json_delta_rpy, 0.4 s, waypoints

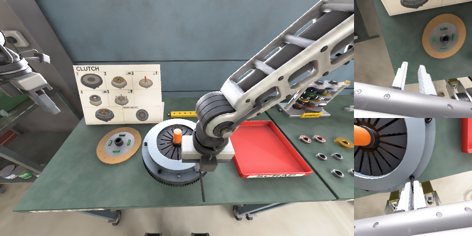R 265 -67 144, 0 0 -100, -1 -100 0, 5. L 419 420 233, -1 0 -100, -34 -94 1, 24. Base. Head 0 45. Camera 121 0 489, 71 0 -71, 0 -100 0

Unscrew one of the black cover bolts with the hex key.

{"right": {"position": {"x": 2.8, "y": 4.6, "z": -0.8}, "rotation": {"roll": -0.3, "pitch": -0.1, "yaw": -54.3}, "grip": 0.00}, "left": {"position": {"x": 0.2, "y": -0.1, "z": 0.0}}}
